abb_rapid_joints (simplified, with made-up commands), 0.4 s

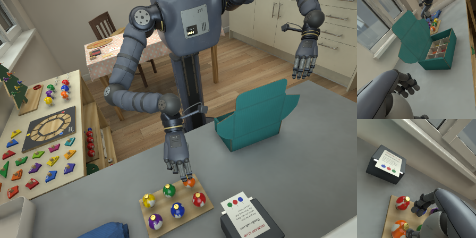R joints 36 42 -39 98 19 -74 54, 617 -302 858, 11 -3 -99, 94 -31 12, 32, tips 15 23 125, 24 70 125, 7 70 125, -10 40 66, -21 40 59. L joints 27 91 -48 119 112 -30 -43, 424 313 906, 11 -14 -98, -63 76 -17, 50, tips 15 -14 124, 22 -80 125, 4 -79 125, -13 -80 121, -28 -82 109. Torso joints 686. Base. Camera 997 -373 1410, -74 17 -65, 36 92 -17
T_ROB_R: MoveAbsJ [35.6,42.3,-38.8,98.3,19.1,-74.0,54.0], v10, fine, tool0;
T_ROB_R: g_MoveTo 31.7;
T_ROB_R: Set_thumb [15.1,23.3,124.5];
T_ROB_R: Set_index [23.7,69.9,125.3];
T_ROB_R: Set_middle [6.8,70.0,125.3];
T_ROB_R: Set_ring [-9.9,40.1,66.2];
T_ROB_R: Set_little [-21.1,39.6,59.1];
T_ROB_L: MoveAbsJ [26.6,91.1,-48.0,118.7,111.9,-29.6,-42.6], v10, fine, tool0;
T_ROB_L: g_MoveTo 50.4;
T_ROB_L: Set_thumb [14.9,-14.0,124.1];
T_ROB_L: Set_index [21.5,-79.7,125.0];
T_ROB_L: Set_middle [4.2,-79.2,125.0];
T_ROB_L: Set_ring [-12.8,-79.6,121.3];
T_ROB_L: Set_little [-27.7,-81.9,108.9];
Set_torso [686.2];
Set_base [0.0,0.0,0.0];

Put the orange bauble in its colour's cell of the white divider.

T_ROB_R: MoveAbsJ [33.1,41.3,-39.5,95.6,16.6,-70.1,54.9], v80, fine, tool0;
T_ROB_R: g_MoveTo 14.2;
T_ROB_R: Set_thumb [15.2,32.4,124.5];
T_ROB_R: Set_index [23.7,60.8,125.3];
T_ROB_R: Set_middle [6.8,60.9,125.4];
T_ROB_R: Set_ring [-9.9,40.1,66.0];
T_ROB_R: Set_little [-21.5,39.6,58.4];
T_ROB_L: MoveAbsJ [26.6,91.1,-48.0,118.7,112.0,-29.6,-42.6], v10, fine, tool0;
T_ROB_L: Set_thumb [14.8,-14.2,124.1];
T_ROB_L: Set_index [21.5,-80.1,125.0];
T_ROB_L: Set_middle [4.3,-78.8,125.0];
T_ROB_L: Set_ring [-12.8,-79.8,121.3];
Set_base [0.1,0.0,0.0];
